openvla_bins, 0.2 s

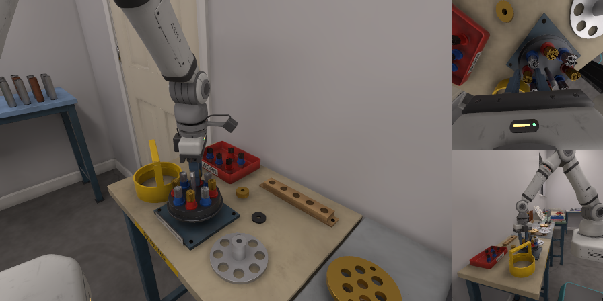R -74 65 630, 1 88 48, -5 48 -88, 31. Base. Camera 1243, -1 -88 -47

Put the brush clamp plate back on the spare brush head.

128 107 116 128 127 128 71 128 128 128
